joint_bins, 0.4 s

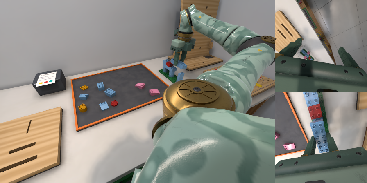R joints 103 131 -72 88 -130 126 -39, 164 -708 112, -1 -1 -100, -74 -68 1, 31. L joints 151 29 -100 98 163 -116 106, 511 110 236, 1 0 -100, 0 100 0, 110. Torso joints 111. Base. Head -73 39. Camera 207 -82 388, 23 -74 -64, -96 -29 0

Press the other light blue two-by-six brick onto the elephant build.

131 128 124 129 128 125 130 0 128 128 128 128 128 128 128 255 128 128 128 128 128 128
